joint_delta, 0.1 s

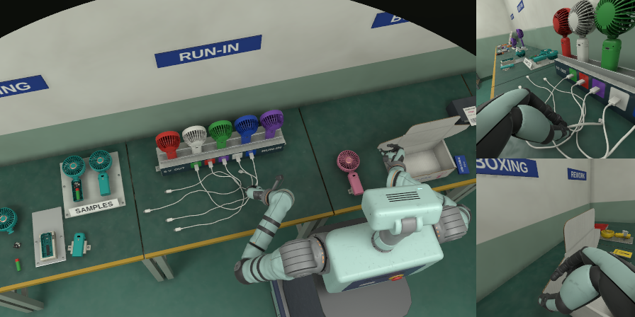R joints 8 40 -31 144 117 126 -96, 392 -248 255, 75 25 -62, 31 -95 -1, 14, tips 13 21 105, 13 58 105, 6 37 62. L joints 4 31 -32 119 118 120 -93, 399 274 108, 56 -8 -82, -14 -99 1, 0, tips 15 -32 106, 17 -42 106, 5 -37 57. Torso joints 373. Base. Camera -229 516 1894, 39 -11 -91, -23 -97 2

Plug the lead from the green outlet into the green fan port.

R500500500500500500500501t500500500i500500500m500500499 L504509505558475544455500t499482493i500515494m500500498 B500500500
